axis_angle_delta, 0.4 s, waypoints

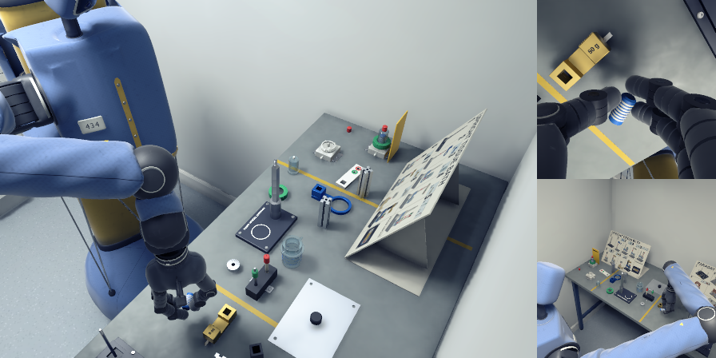R 761 -77 75, -1 0 -100, -37 -93 0, 7, tips 0 -17 176, 15 8 177, -15 16 178. Base. Camera 1252 -192 899, -60 40 -70, 57 82 -1

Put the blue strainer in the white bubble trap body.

position: -2.4 0.3 0.0; rotation: -0.02 0.00 -1.00 41.7; gripper: 0.5; thumb: 0.0 0.2 -0.1; index: 0.0 0.0 0.0; middle: 0.0 -0.3 -0.1
